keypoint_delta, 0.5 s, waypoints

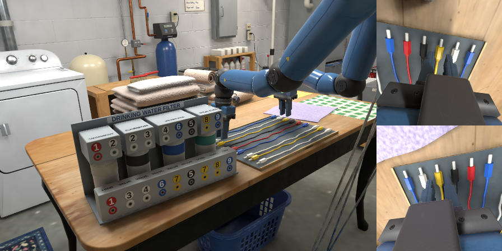R 435 433 1338, 8 99 6, 60 0 -80, 22. L 107 432 1094, -8 100 -6, -59 0 81, 22. Base. Camera 485, -2 33 94, 100 5 0

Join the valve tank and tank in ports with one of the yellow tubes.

R499535500 L500535501 B500500500
